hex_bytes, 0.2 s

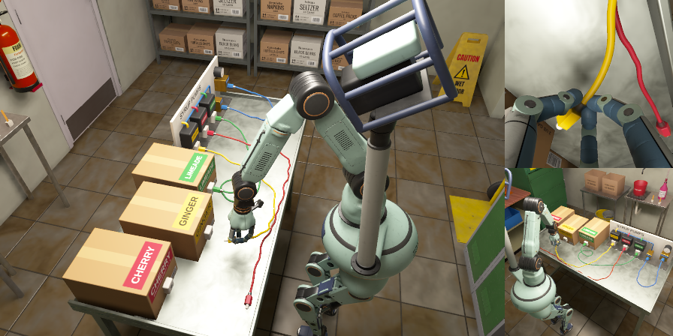R -46 1083 772, -7 99 -9, 28 -6 -96, 4, tips 0 -17 146, 2 4 146, -8 5 142. Base. Camera 1154, 0 69 72, 100 0 0

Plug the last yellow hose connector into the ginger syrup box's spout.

76578B84A8217E59BAEC5800800800800800800800800800800800800
